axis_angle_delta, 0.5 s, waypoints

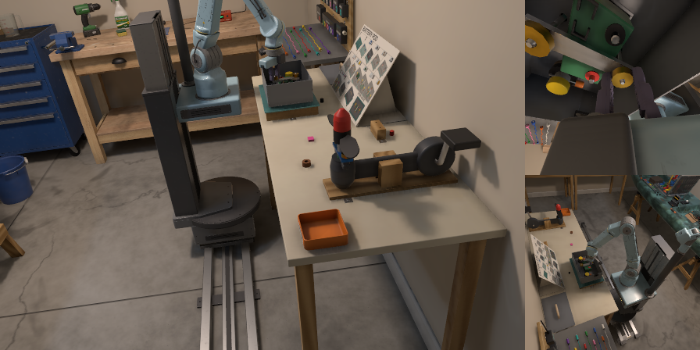R 351 -193 949, -1 1 -100, -73 -68 0, 24. Base. Camera 226 -1924 1539, 1 85 -52, 99 -7 -11

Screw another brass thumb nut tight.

position: 0.3 -1.4 0.1; rotation: -0.02 0.01 -1.00 65.5; gripper: 0.0
